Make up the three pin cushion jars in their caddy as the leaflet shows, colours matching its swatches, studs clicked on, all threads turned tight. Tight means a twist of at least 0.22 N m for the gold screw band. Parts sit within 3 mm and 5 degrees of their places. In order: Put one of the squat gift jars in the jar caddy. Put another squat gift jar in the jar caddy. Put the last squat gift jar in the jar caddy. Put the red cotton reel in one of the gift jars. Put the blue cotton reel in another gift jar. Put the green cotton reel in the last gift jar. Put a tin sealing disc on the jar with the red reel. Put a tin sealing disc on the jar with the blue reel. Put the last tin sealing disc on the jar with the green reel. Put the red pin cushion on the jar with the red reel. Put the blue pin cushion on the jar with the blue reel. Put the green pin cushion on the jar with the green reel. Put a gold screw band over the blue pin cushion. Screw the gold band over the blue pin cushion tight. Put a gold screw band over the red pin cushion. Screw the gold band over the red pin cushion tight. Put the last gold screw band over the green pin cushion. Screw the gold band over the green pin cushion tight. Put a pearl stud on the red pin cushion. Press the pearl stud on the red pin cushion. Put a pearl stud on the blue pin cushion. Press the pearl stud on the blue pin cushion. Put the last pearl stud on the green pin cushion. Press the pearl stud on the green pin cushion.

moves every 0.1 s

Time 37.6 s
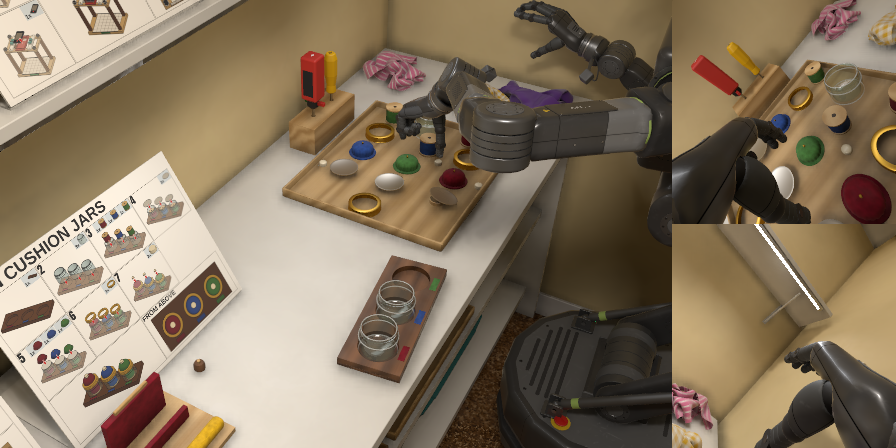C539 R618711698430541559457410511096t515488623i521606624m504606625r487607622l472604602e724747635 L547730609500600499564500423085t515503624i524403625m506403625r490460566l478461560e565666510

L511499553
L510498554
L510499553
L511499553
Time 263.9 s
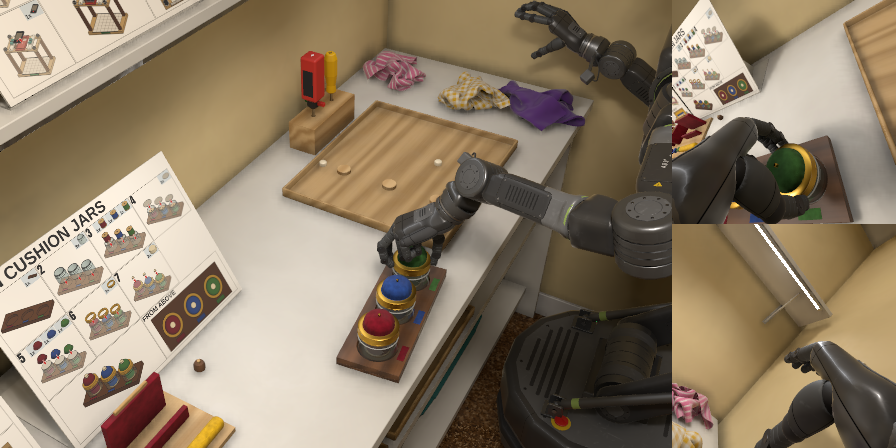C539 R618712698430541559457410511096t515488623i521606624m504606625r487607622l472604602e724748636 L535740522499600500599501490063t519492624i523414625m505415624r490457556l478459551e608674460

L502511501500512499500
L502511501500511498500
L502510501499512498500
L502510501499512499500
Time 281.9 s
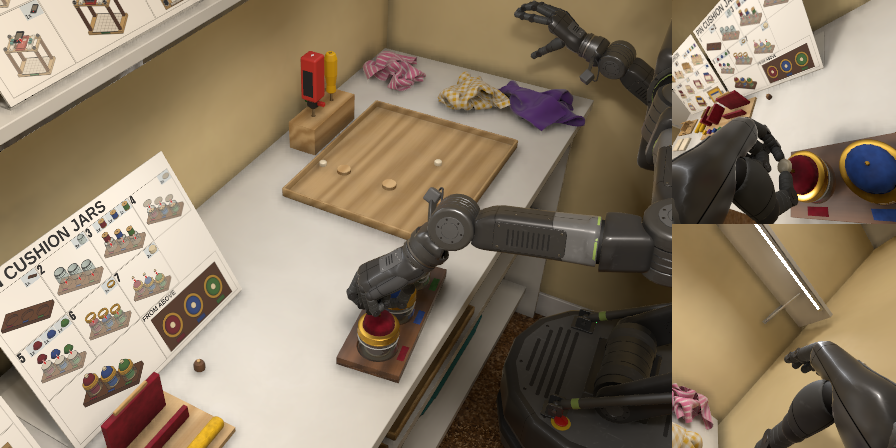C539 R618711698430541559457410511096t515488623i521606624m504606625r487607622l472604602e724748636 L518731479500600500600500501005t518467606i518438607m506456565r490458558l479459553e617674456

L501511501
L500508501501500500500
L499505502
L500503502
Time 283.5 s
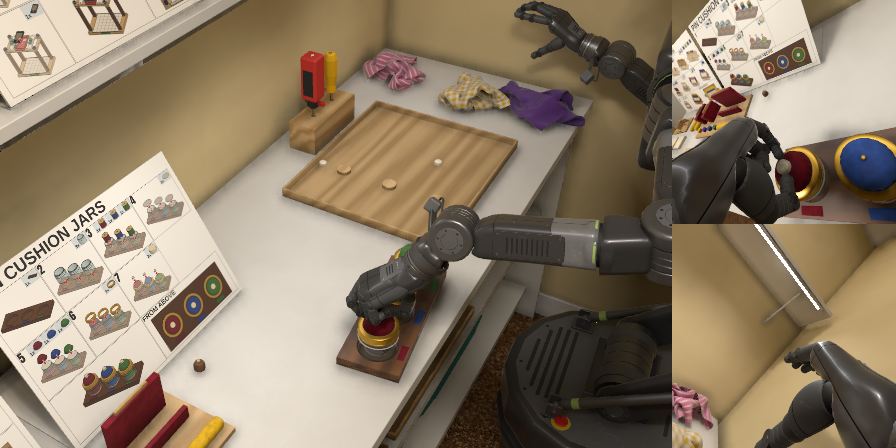C539 R618711698430541559457410511096t515488623i521606624m504606625r487607622l472604602e724748636 L518734479500600501600500501011t517471606i518435607m506456565r490458558l479459553e617674456

Lm500500506l500501504
L499495501m500501507r500501506
L499490501t500497500i500502500m500500506r500502507l501501505
L499489502t500495500i500504501r500501505
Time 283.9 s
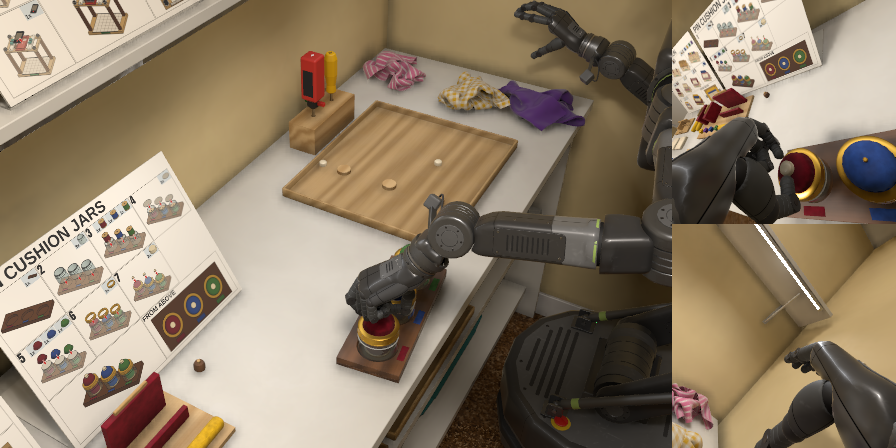C539 R618711698430541559457410511096t515488623i521606624m504606625r487607622l472604602e724748636 L518732479500600501600500501011t517471606i518435607m506457573r490460565l479461558e617674456

L498492502i500504501
Lt500497500i500504500
hold
Li500501500
Lt500501499i500503499m500500499r500500499l500500499
Lt500501500i500502500m499500500r500500501l500499500
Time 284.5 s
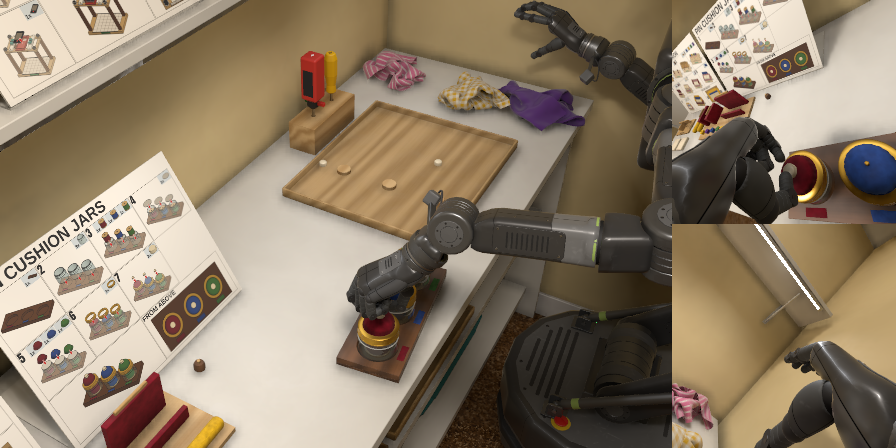C539 R618711698430541559457410511096t515488623i521606624m504606625r487607622l472604602e724748636 L518731479500600501600500501005t517468606i518440608m506456574r490460565l479461559e617674456

Lt500497500i500505500r500500501
Li500504500m500500501l500500501
Lt500496500i500505500
Lt500497500i501505500
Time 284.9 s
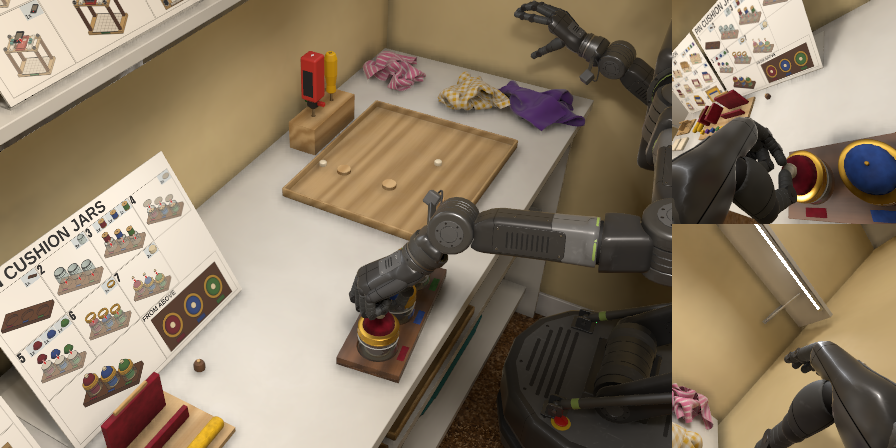C539 R618711698430541559457410511096t515488623i521606624m504606625r487607622l472604602e724748636 L518731479500600501600500501000t517465606i519444608m506457574r490460567l479461560e617674456

Li501505500
Lt500498500
Lt500497500
Lt500496500
L500500501t500496500
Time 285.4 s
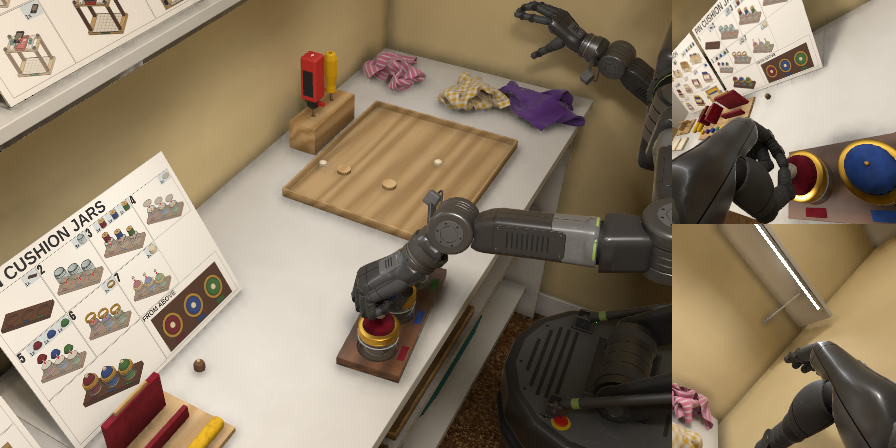C539 R618711698430541559457410511096t515488623i521606624m504606625r487607622l472604602e724748636 L518731479500600501600500501000t517461607i519448608m506457574r490460567l478461560e617674456

L500503501t500500499i500501499r500500499
L500505501t500498498i500503498m500500498r500500498l500500498
L499506501m500500497r500500497l501500497
L500506501t501498499m500500497r500500497
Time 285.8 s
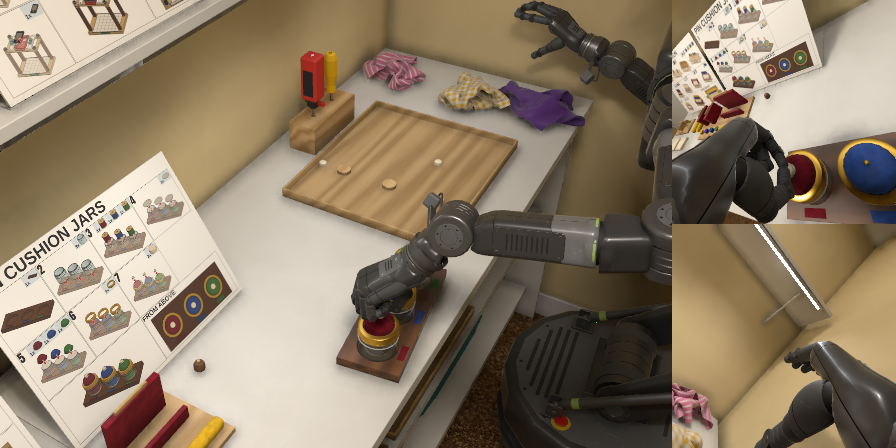C539 R618711698430541559457410511096t515488623i521606624m504606625r487607622l472604602e724748636 L518732479500600501600500501000t517460606i519449607m506456573r490460565l479461558e616674456

L500507501t501496499i501504499m500500497r500500497l501500497
L500509501m500500497r500500497
L501510501m500500497r500500497l500500498
L501510501m500500497r500500497l500499498
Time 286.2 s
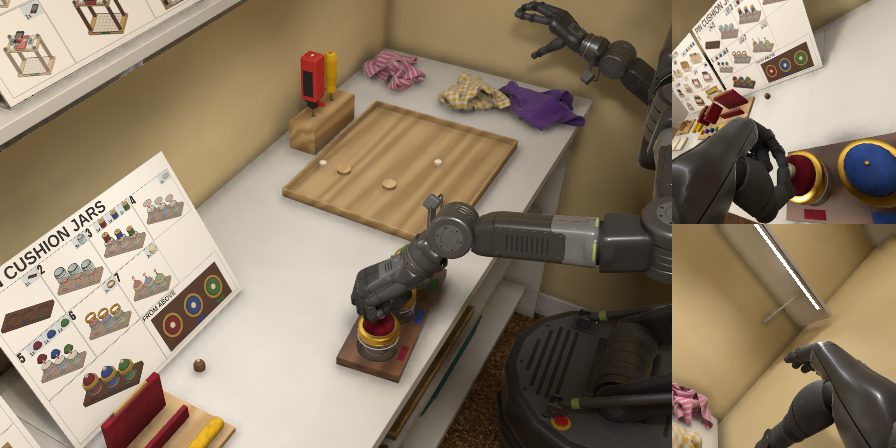C539 R618711698430541559457410511096t515488623i521606624m504606625r487607622l472604602e724748636 L518733479499600501600501501000t517460605i520449606m506456569r490460561l479461555e616674456

hold
Lm500500497r500499498l500499498
hold
hold
L501497501t501498500i500502500m500499500
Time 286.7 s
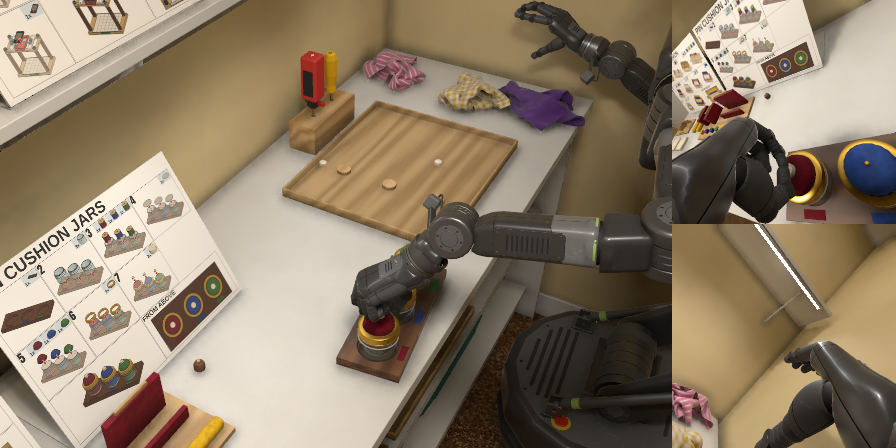C539 R618712698430541559457410511096t515488623i521606624m504606625r487607622l472604602e724748636 L518733479499600501600501502000t517460605i520449606m506456565r490459558l479460553e616674457

L501485502t500501501i499497501m500500504r500500502l500500502
L501476505t500506501i499492501m500501507r500501506l500501503
L504475512t500502500i499495500m500501508l500501506e503502498
L509480529t500506500i499493500m500501504r500500504e500502499
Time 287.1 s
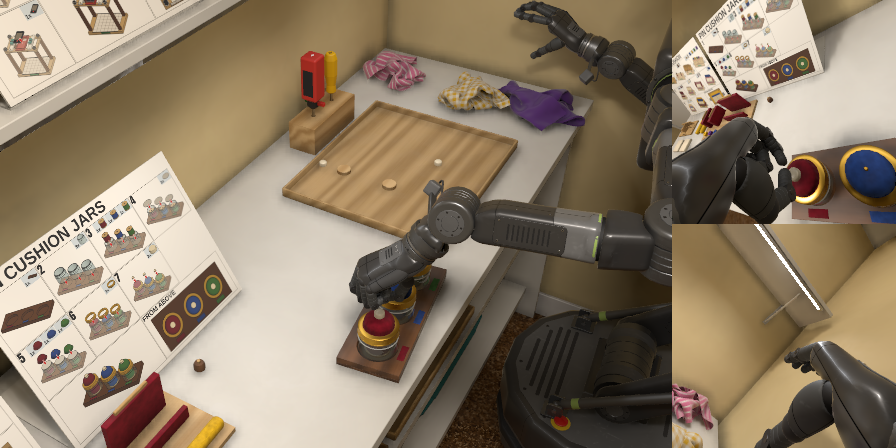C539 R618711698430541559457410511096t515488623i521606624m504606625r487607622l472604602e724748636 L518726481500600501600500501000t517464606i519443608m506457572r491460563l478461556e617674456

L512486546t500510500i498490500m500500502r500500502l500500503e496501500
L514493554t500511501i498489500m500499501r500500502e492499503
L515497556t500508502e488498505
L515499555t500503500e484497506
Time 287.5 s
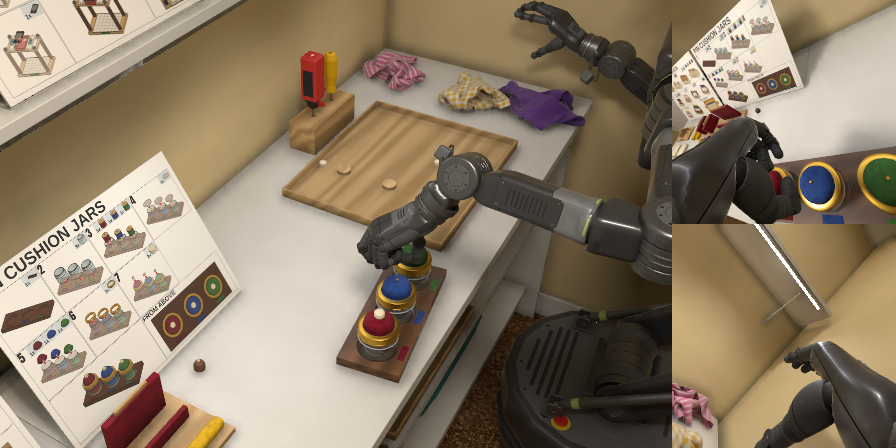C539 R618711698430541559457410511096t515488623i521606624m504606625r487607622l472604602e724748636 L524722501500600500600500501015t517474607i517432608m506457574r491460566l478461559e614674457

L515499555i500499500e480497509
L516500555
L516500556
L515500556
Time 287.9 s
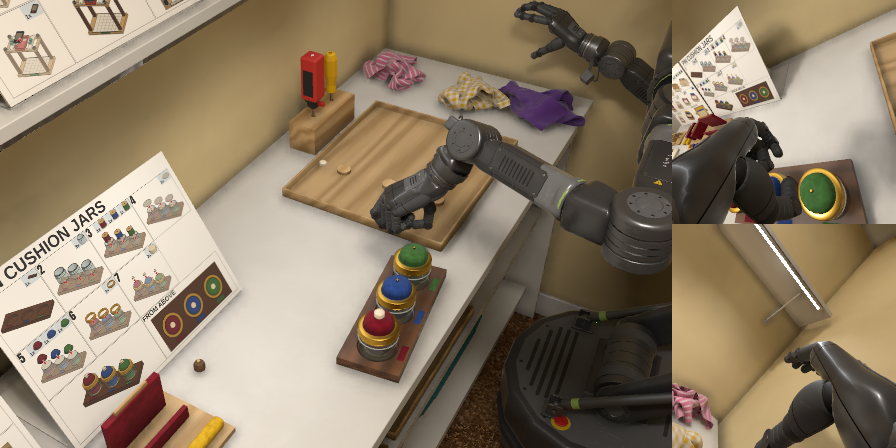C539 R618711698430541559457410511096t515488623i521606624m504606625r487607622l472604602e724748636 L530722521500600500600500501017t517475606i517431608m506456574r491460566l478461559e604672462

L515500556
L516500556500501500500e464493525
L516500555
L515499555499502500500
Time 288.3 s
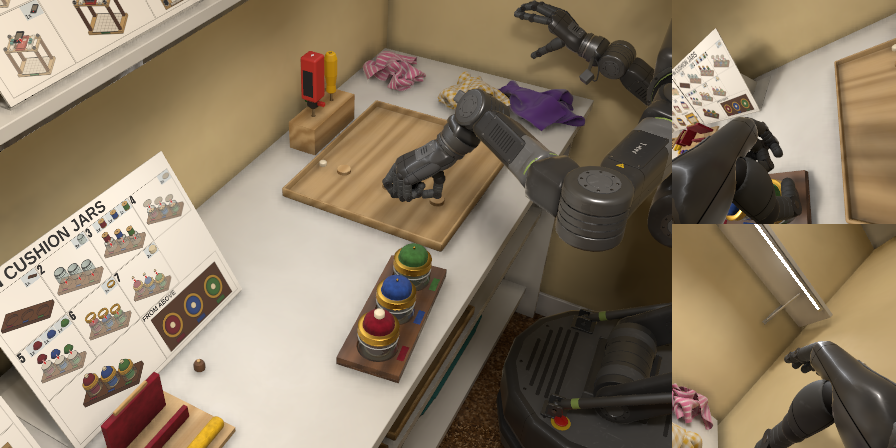C539 R618711698430541559457410511096t515488623i521606624m504606625r487607622l472604602e724748636 L536722544500600500600500501017t517475606i517431608m506456574r491460566l478461559e590670472

L515500555499503499500
L516500556500503499500
L516500555500502500500e467493547
L516499555500502500500
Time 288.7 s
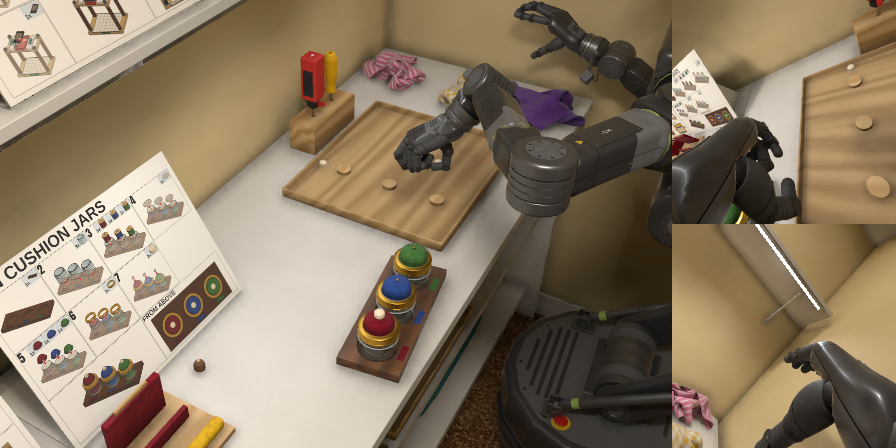C539 R618712698430541559457410511096t515488623i521606624m504606625r487607622l472604602e724748636 L544722569500600500600500497017t517475606i517431608m506456574r491460566l478461559e574668490

L515499555500503500500
L515499555
L516500555500502500500
L516500555500503500500
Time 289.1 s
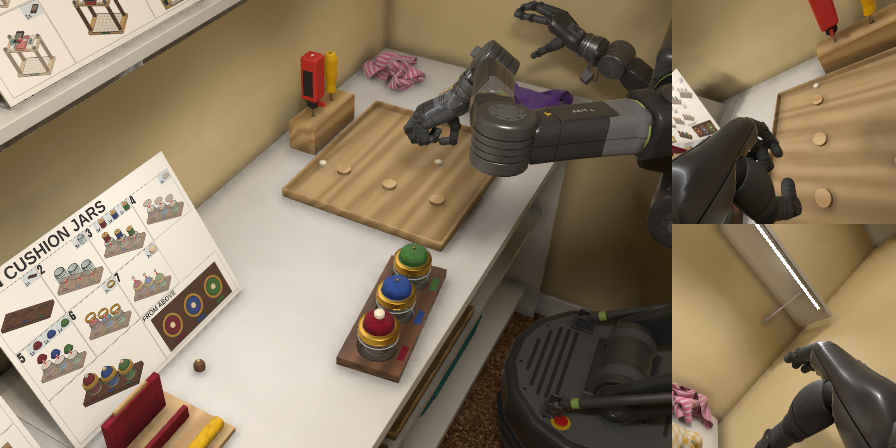C539 R618711698430541559457410511096t515488623i521606624m504606625r487607622l472604602e724748636 L550722592500600499600500494017t517475606i517431608m506456574r491460566l478461559e564666513

L516500554500503500500
L516502553500503500500
L515508551
L512523540501502500500
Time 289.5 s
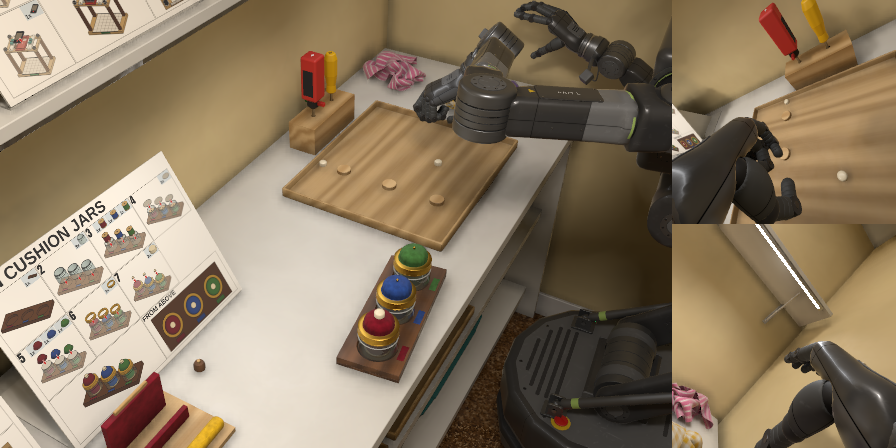C539 R618712698430541559457410511096t515488623i521606624m504606625r487607622l472604602e724748636 L557724615500600499600500490017t517475606i517431608m506456574r491460566l478461559e562667537

L508539526501502500500
L503547511501502500500
L501545503501502500500
L500533499
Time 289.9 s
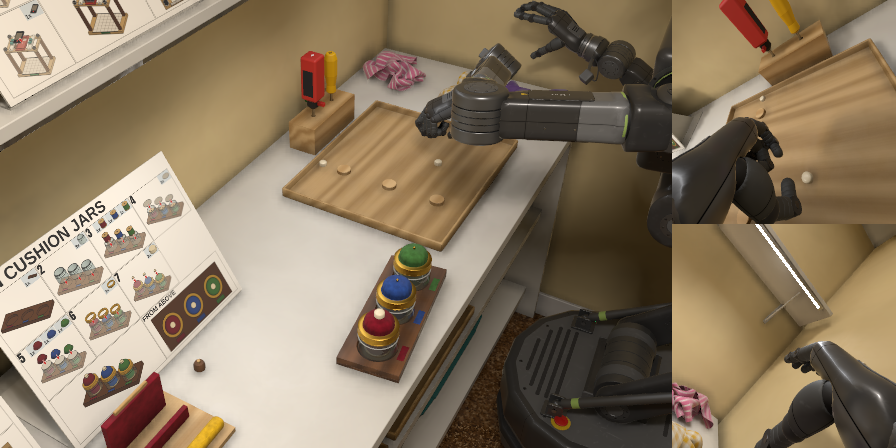C539 R618712698430541559457410511096t515488623i521606624m504606625r487607622l472604602e724748636 L559741622500600500599500488017t517475606i517431608m506456574r491460566l478461559e562677544

L500522499
L499510499
hold
hold
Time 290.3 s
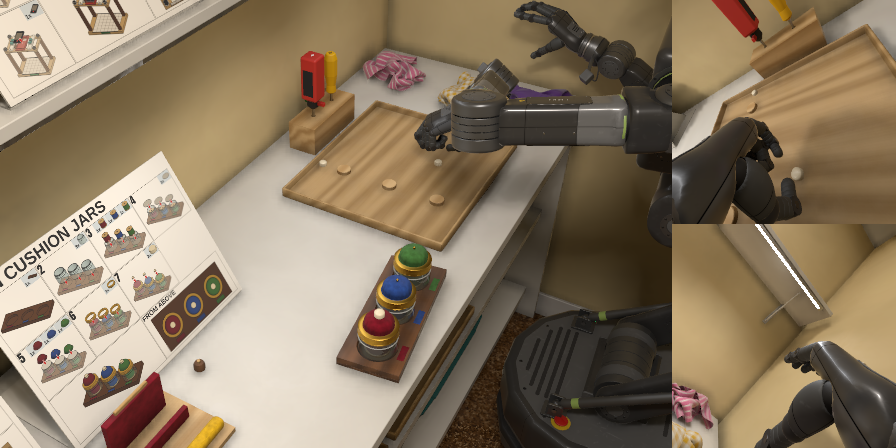C539 R618712698430541559457410511096t515488623i521606624m504606625r487607622l472604602e724748636 L559747622500600500599500487017t517475606i517431608m506456574r491460566l478461559e563680545

hold
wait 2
L501499498
hold
L500499498
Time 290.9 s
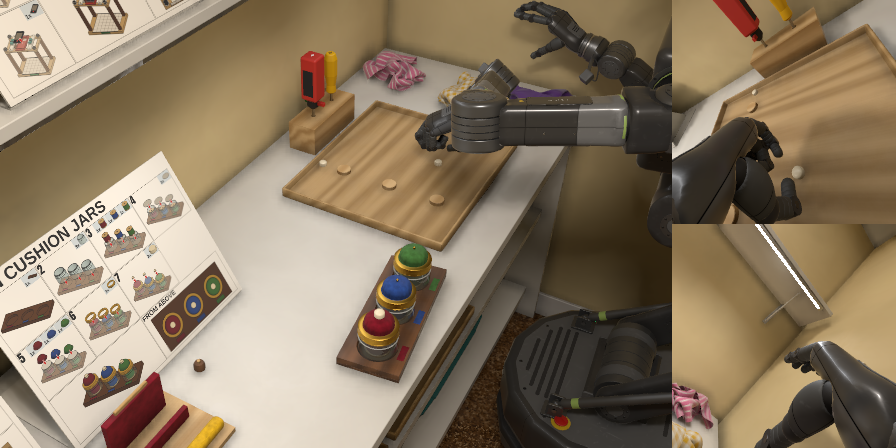C539 R618712698430541559457410511096t515488623i521606624m504606625r487607622l472604602e724748636 L559747622500600500599500487017t517475606i517431608m506456574r491460566l478461559e563680544

hold
hold
L499509500
L499518500
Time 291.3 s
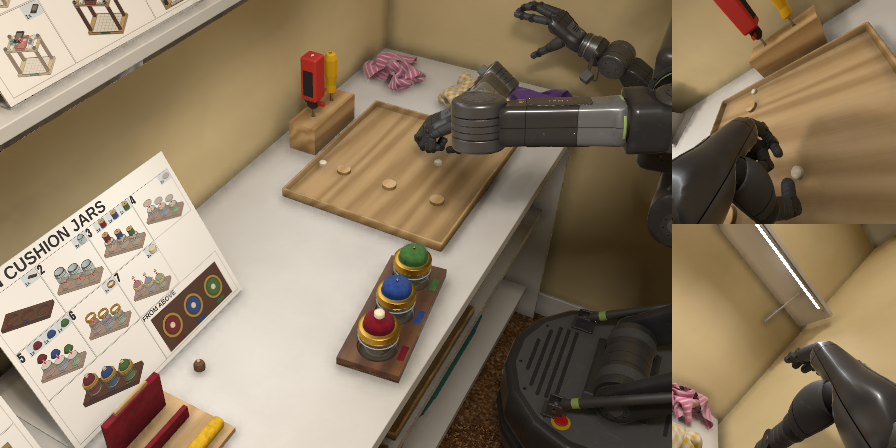C539 R618712698430541559457410511096t515488623i521606624m504606625r487607622l472604602e724748636 L558748622500600500599500487017t517475606i517431608m506456574r491460566l478461559e563681544

L500521500
L499517500
L500512499
L500508499
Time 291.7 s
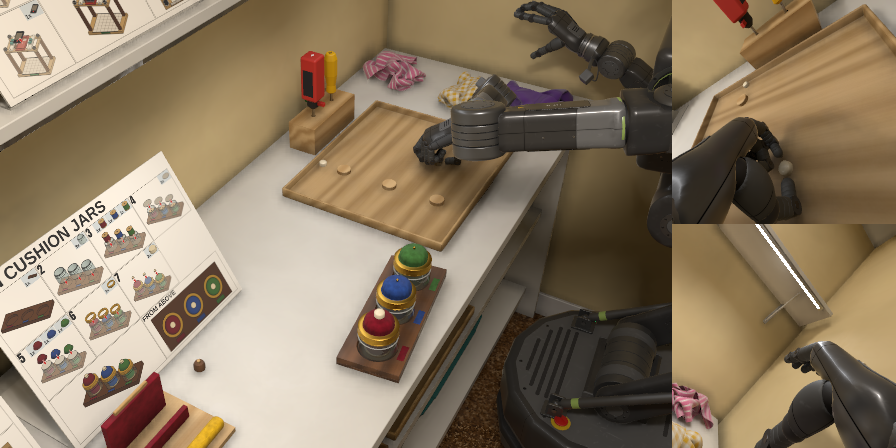C539 R618712698430541559457410511096t515488623i521606624m504606625r487607622l472604602e724748636 L558756622500600500599500487017t517475606i517431608m506456574r491460566l478461559e563685545

hold
hold
Lt500497500i500503500
Lt500492500i501508500
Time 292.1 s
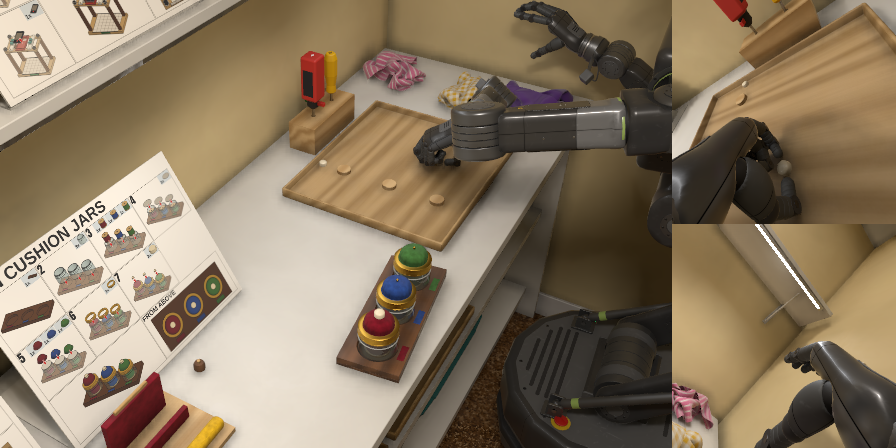C539 R618712698430541559457410511096t515488623i521606624m504606625r487607622l472604602e724748636 L558757622500600500599500487014t517474606i517433608m506456574r491460566l478461559e563685545

Lt500495500i500501500
Lt500497499i500502499m500500498r500499498l501500499
Lt500498499i500502499m500500497r500500497l501500497
Lt500499499m500500497
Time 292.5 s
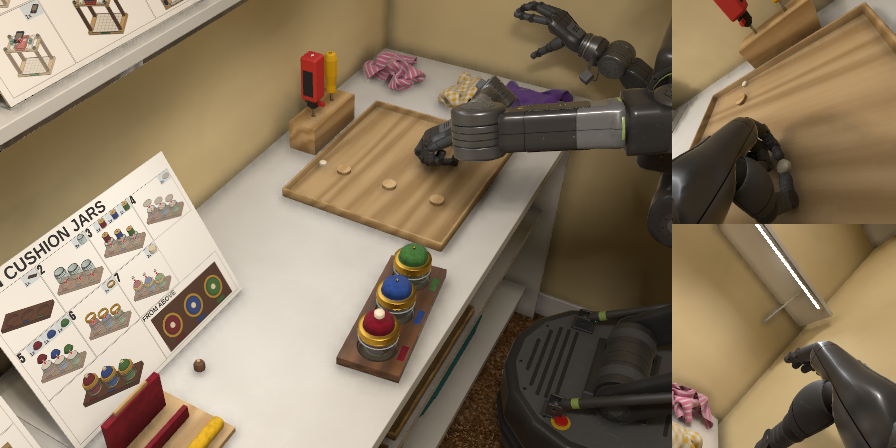C539 R618712698430541559457410511096t515488623i521606624m504606625r487607622l472604602e724748636 L558757622500600500599500487007t517468606i518436607m507456572r491460564l479461558e563685545

L500500500t500498499i500503499m500500497r499500497l500500498
Lm500500497r499500497l500500498
Lt500497499i500502499m500500497r500500497l500500498
Li500503500m500500497r500499497l501499498
Lt501498500m500500497l500499498
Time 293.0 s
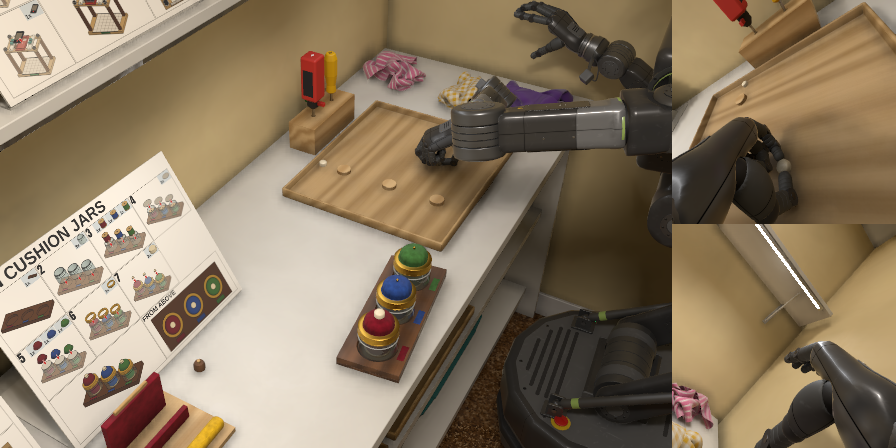C539 R618712698430541559457410511096t515488623i521606624m504606625r487607622l472604602e724748636 L558757622500600500599500487005t517467605i518438607m507456568r490460560l479460554e563685545

Lt501498500m500500497r500499498
Lt501497500i501503499m500499498r500499498l500499499
L500499499t500497499
L500496499i501504499r500499499
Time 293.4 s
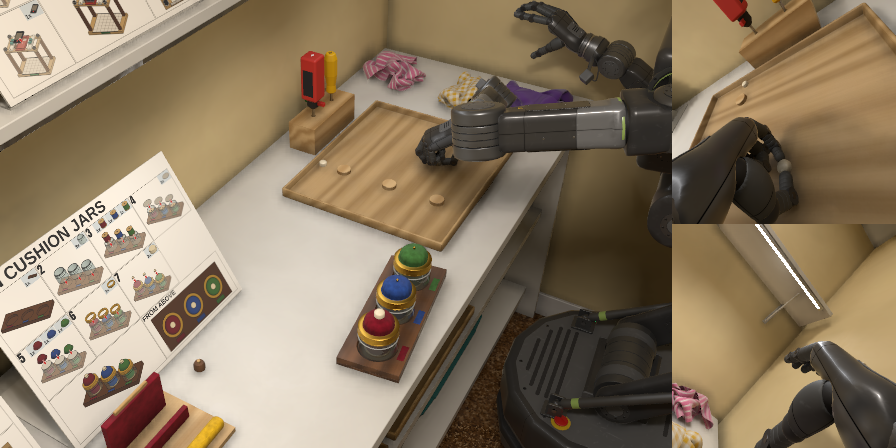C539 R618712698430541559457410511096t515488623i521606624m504606625r487607622l472604602e724748636 L558757622500600500599500487005t518467606i518438607m507455565r490458558l478459553e563685545

L500491499
L500484500
L500478500
L500471500
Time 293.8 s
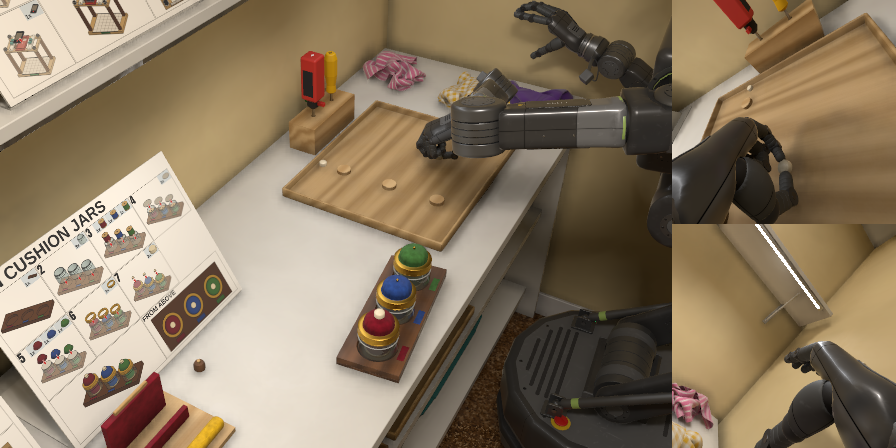C539 R618712698430541559457410511096t515488623i521606624m504606625r487607622l472604602e724748636 L559751622500600500599500487005t518467606i519439608m507455565r490458557l478459552e563682544

L500465500
L500458500
L499453498
L497453489
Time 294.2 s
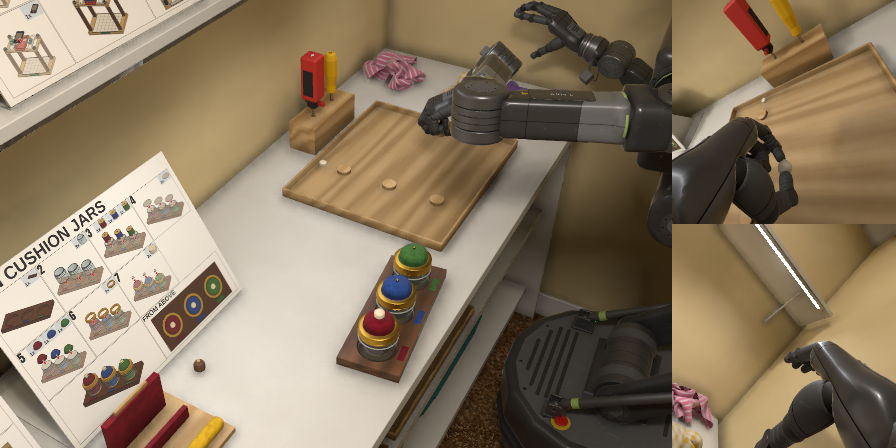C539 R618712698430541559457410511096t515488623i521606624m504606625r487607622l472604602e724748636 L559735621500600500599500487005t518467606i519439608m507455565r490458557l478459552e562673543

L494457478
L490472464
L487486453
L486496448
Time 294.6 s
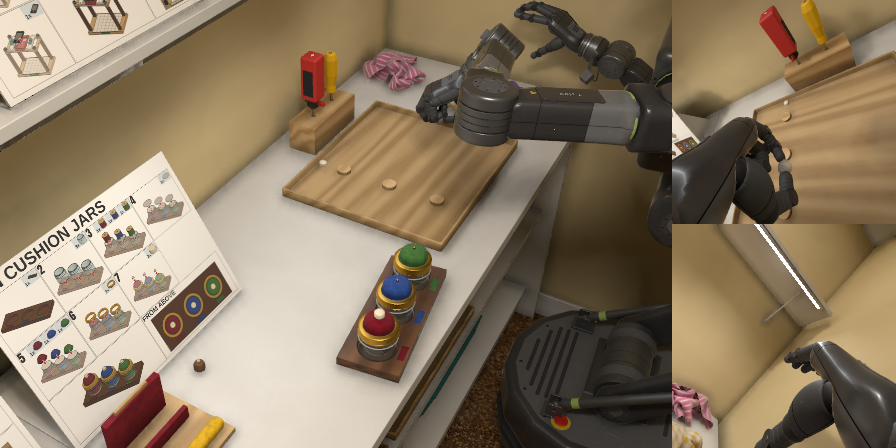C539 R618712698430541559457410511096t515488623i521606624m504606625r487607622l472604602e724748636 L555722608500600500599500487005t518467606i519439608m507455565r490458557l478459552e562666528

L486499447
L486500448
L485499448
L486499449e522499446
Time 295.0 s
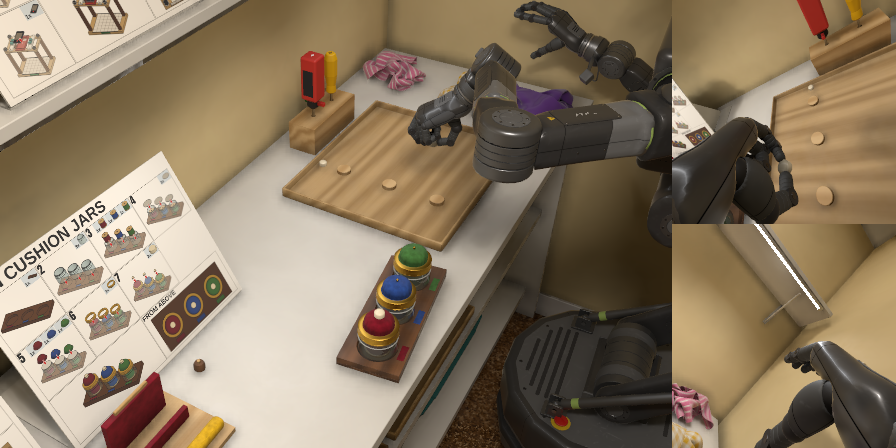C539 R618712698430541559457410511096t515488623i521606624m504606625r487607622l472604602e724748636 L549722586500600500599500487005t518467606i519439608m507455565r490458557l478459552e568667503

L486499449499500500500
L486499449
L486500449
L485499448
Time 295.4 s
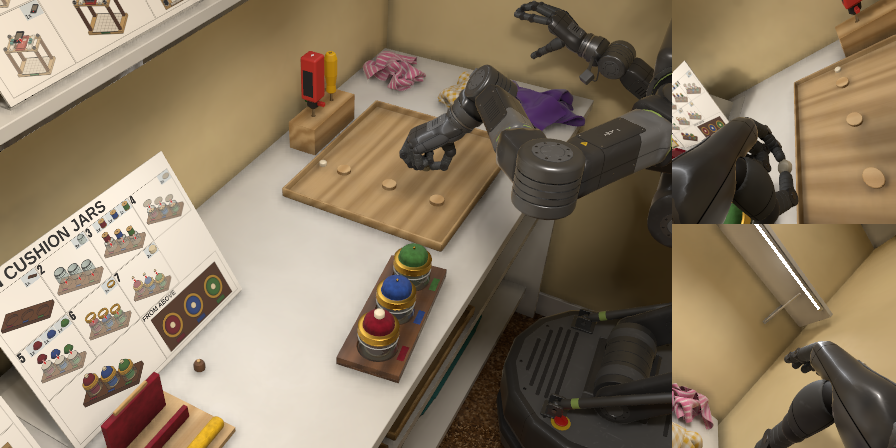C539 R618712698430541559457410511096t515488623i521606624m504606625r487607622l472604602e724748636 L543722564500600500599500487005t518467606i519439608m507455565r490458557l478459552e580668483

L486499448
L486500448
L486500449
L485499449
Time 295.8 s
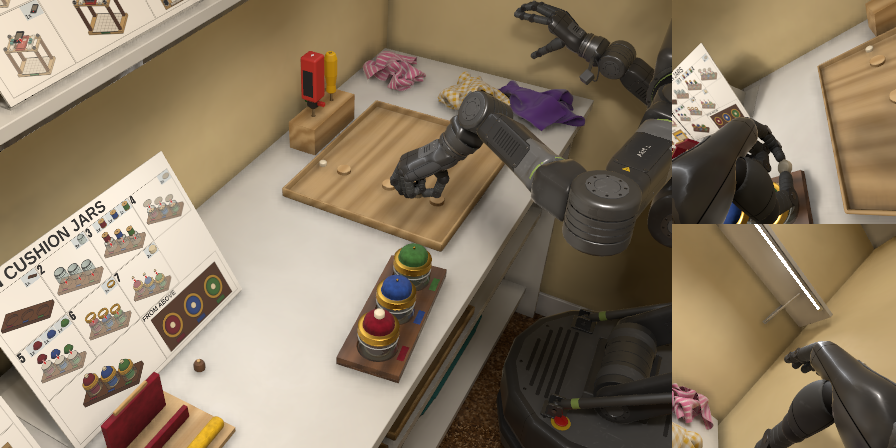C539 R618711698430541559457410511096t515488623i521606624m504606625r487607622l472604602e724748636 L538722542500600500599500487005t518467606i519439608m507455565r490458557l478459552e596671467

L485499449
L485499449
L486499449
L486499449
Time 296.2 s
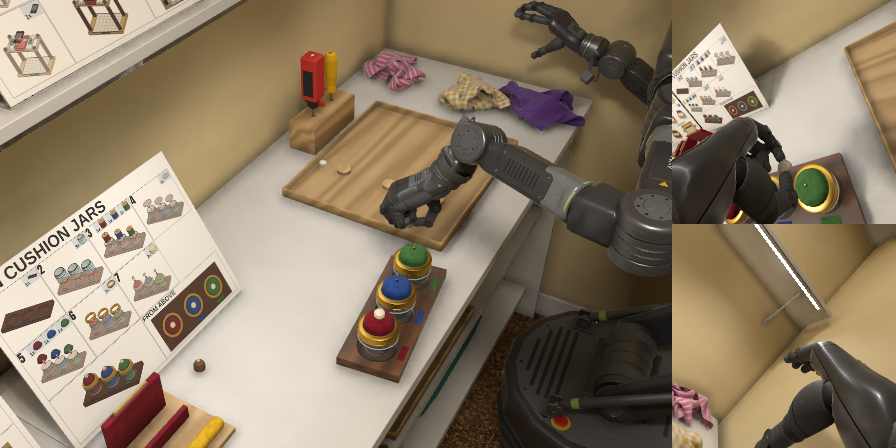C539 R618711698430541559457410511096t515488623i521606624m504606625r487607622l472604602e724748636 L532722520500600500599500487005t518467606i519439608m507455565r490458557l478459552e610673459

L486501450e524504489
L488506459500500501500e517504492
L491509470e510503496
L494510483e505501498
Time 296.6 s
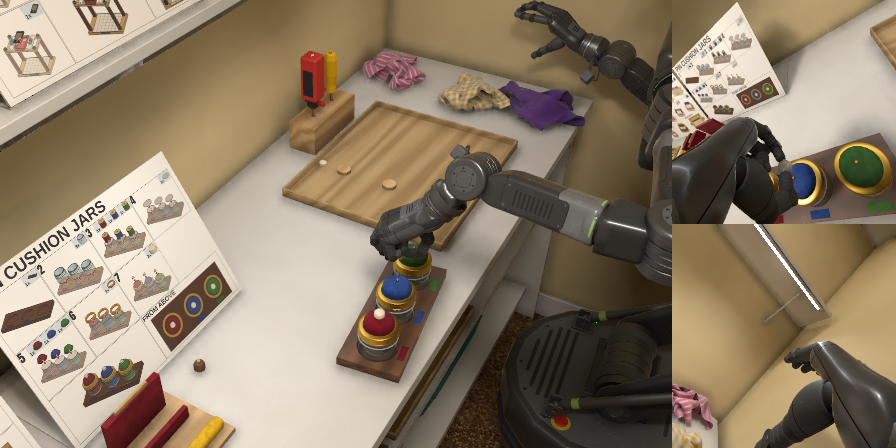C539 R618711698430541559457410511096t515488623i521606624m504606625r487607622l472604602e724748636 L528723504500600500599500487005t518467606i519439608m507455565r490458557l478459552e617674456

L497510493e502501499
L499507499e501501500
hold
hold
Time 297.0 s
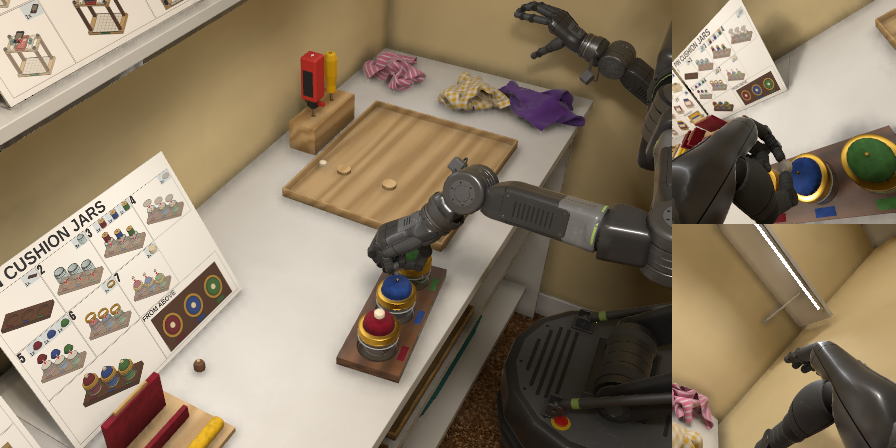C539 R618711698430541559457410511096t515488623i521606624m504606625r487607622l472604602e724748636 L527727500499600500599501487005t518467606i519439608m507455565r490458557l478459552e618674456

hold
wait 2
L499499503
hold
hold
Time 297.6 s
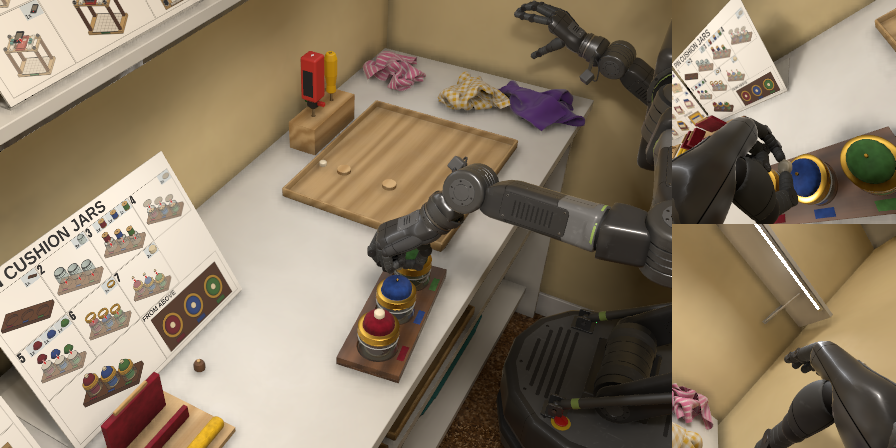C539 R618711698430541559457410511096t515488623i521606624m504606625r487607622l472604602e724748636 L527727500499600500599501487005t518467606i519439608m507455565r490458557l478459552e618674456

L500500502
hold
hold
L500505501
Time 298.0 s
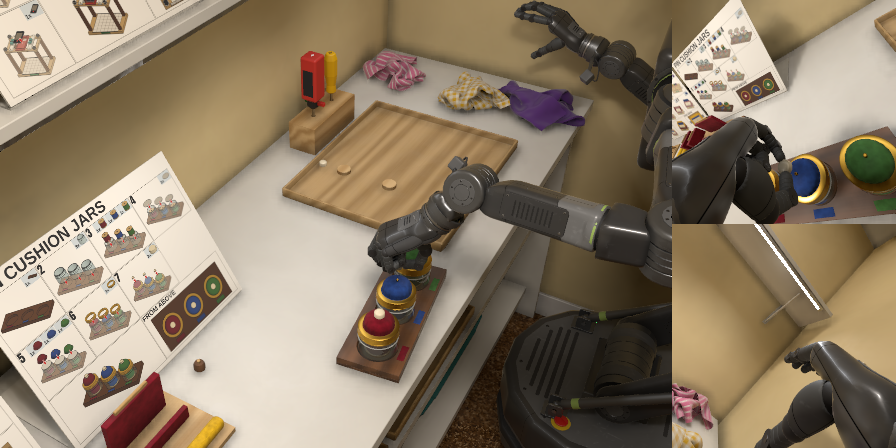C539 R618711698430541559457410511096t515488623i521606624m504606625r487607622l472604602e724748636 L527727501499600500599501487005t518467606i519439608m507455565r490458557l478459552e618674456

L500512500
L501514500500500499500
L500511501
L500508501
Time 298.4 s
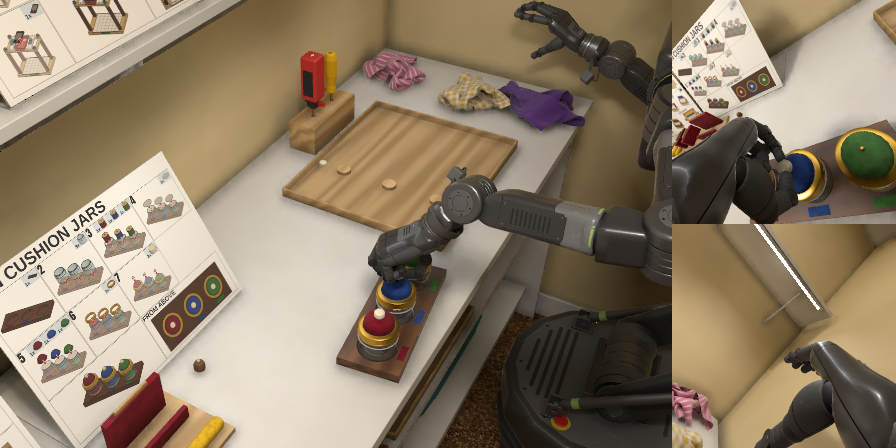C539 R618711698430541559457410511096t515488623i521606624m504606625r487607622l472604602e724748636 L527733500500600500599500487005t518467606i519439608m507455565r490458557l478459552e617674456

L500506501
L500504501
hold
hold
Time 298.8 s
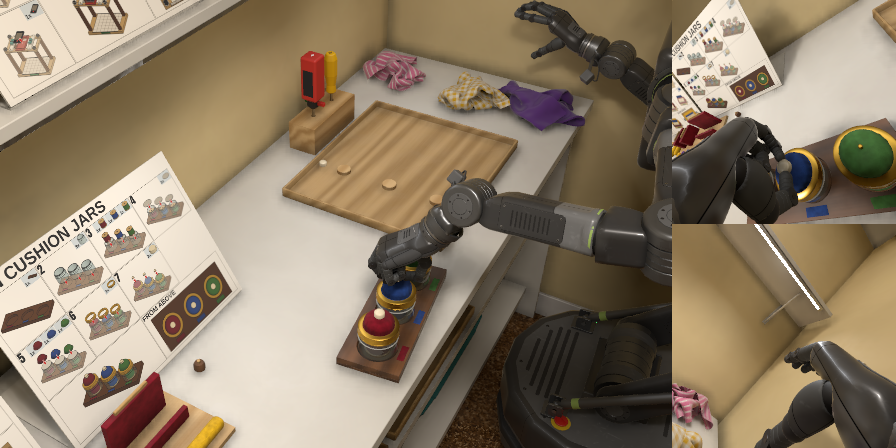C539 R618711698430541559457410511096t515488623i521606624m504606625r487607622l472604602e724748636 L527734500500600500599500487005t518467606i519439607m507455565r490458557l478459552e617674456

hold
L499502500
L499501499t501497500i500503498
hold
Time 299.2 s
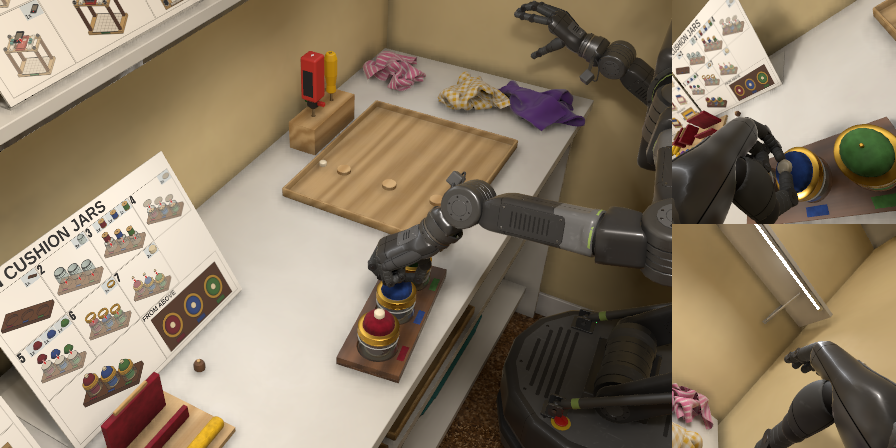C539 R618711698430541559457410511096t515488623i521606624m504606625r487607622l472604602e724748636 L527734500500600500599500487005t518467606i518439607m507455565r490458557l478459552e617674456

hold
hold
hold
L500500501t500499500i500501500
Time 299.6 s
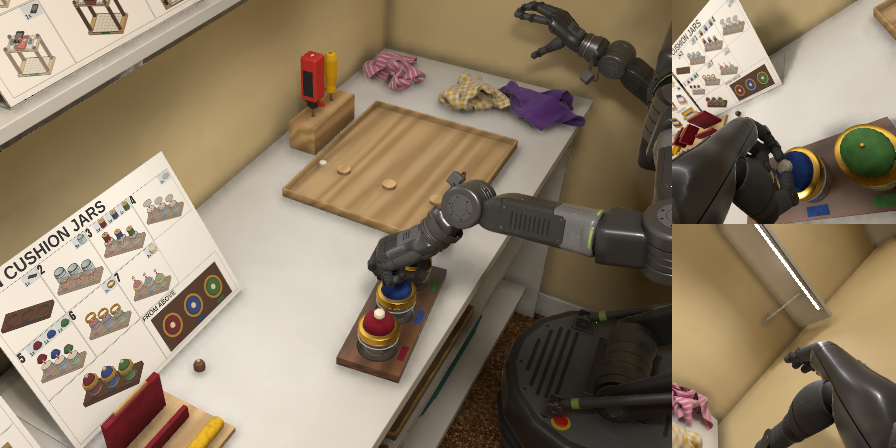C539 R618711698430541559457410511096t515488623i521606624m504606625r487607622l472604602e724748636 L527734500500600500599500487005t518467607i518439607m507455565r490458557l478459552e617674456

Lt500501500i500499500
Lt500502500
Lt500503500i500498499
Lt500503501i500498500
